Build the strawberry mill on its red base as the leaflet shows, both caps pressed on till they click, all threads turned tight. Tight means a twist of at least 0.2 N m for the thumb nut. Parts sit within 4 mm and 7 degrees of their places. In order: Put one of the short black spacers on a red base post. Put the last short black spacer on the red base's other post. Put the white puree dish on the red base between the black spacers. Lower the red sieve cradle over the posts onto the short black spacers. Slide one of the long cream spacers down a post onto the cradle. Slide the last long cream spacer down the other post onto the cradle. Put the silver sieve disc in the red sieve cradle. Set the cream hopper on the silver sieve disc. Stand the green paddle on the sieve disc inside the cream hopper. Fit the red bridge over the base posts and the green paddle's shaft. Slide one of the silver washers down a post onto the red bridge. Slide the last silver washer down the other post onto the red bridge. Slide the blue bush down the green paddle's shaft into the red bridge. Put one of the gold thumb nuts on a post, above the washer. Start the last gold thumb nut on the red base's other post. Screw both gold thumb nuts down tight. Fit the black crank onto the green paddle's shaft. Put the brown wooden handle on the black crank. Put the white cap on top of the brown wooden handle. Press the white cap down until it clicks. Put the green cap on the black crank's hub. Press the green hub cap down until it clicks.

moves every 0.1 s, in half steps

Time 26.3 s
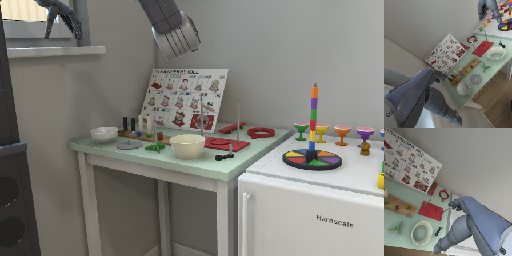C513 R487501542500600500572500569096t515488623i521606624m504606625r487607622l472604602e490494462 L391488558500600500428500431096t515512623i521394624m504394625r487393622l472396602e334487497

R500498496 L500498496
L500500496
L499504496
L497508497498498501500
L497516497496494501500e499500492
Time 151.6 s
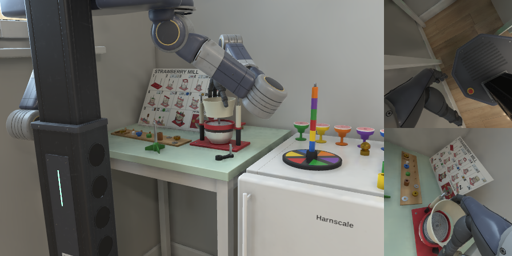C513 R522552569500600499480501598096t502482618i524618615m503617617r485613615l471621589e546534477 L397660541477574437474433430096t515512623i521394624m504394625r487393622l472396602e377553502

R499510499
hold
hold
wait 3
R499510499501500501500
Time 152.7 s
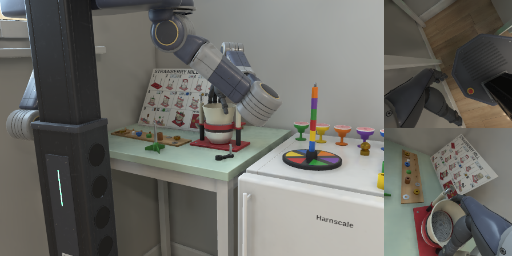C513 R522558568498600500479500598096t502482618i524618615m503617617r485613615l471621589e541538474 L397660541477574437474433430096t515512623i521394624m504394625r487393622l472396602e377553502

R499514499
hold
R499500499
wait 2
Rt500507503i500498501m500498501r500497501
Rt499500500i500500501m500500501r500500501
Rt498499499i500502499m500502499r500502499l500501499
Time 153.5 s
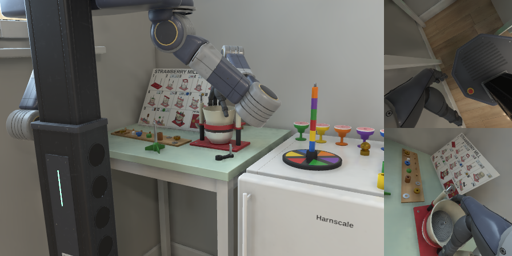C513 R522560568498600500479499598096t502481618i524618615m503617617r485614615l471621589e541538472 L397660541477574437474433430096t515512623i521394624m504394625r487393622l472396602e377553502

Rt500498498i500503497m500503497r500503498l499503497
Rt499497498i500504496m500504496r500503497l499503496
R499496499t500497498m500502498r500503498l500501499
R499478499t504493497i499501500m500502500r501504498l500499501
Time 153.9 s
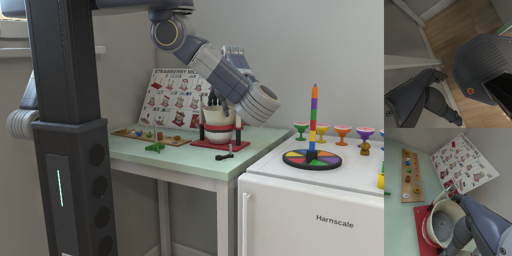C513 R522560568498600500480499598096t501478616i524622612m503621614r485618612l470622587e541538472 L397660541477574437474433430096t515512623i521394624m504394625r487393622l472396602e377553502

R497458500t508493497i498500501m501502500r502505498l500499501
R497450500t510493497i498501501m501503500r502505498
R499454499t509496498i498501500m501502499r501504498
R499472499i499501499r501503499
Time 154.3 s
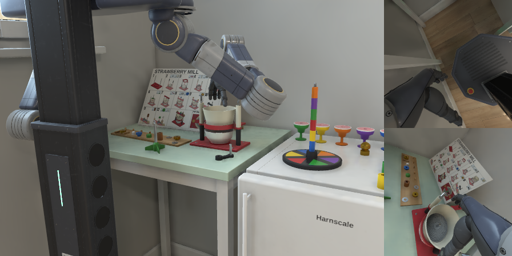C513 R522551568498600500479499598096t511470613i522624613m504624614r487624610l470621588e546534476 L397660541477574437474433430096t515512623i521394624m504394625r487393622l472396602e377553502

Rt503499499m500501499
Rt502499499
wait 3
Rt500501501i499500501m500499501
Rt500504504i497495505m499485503r500492503l500498502
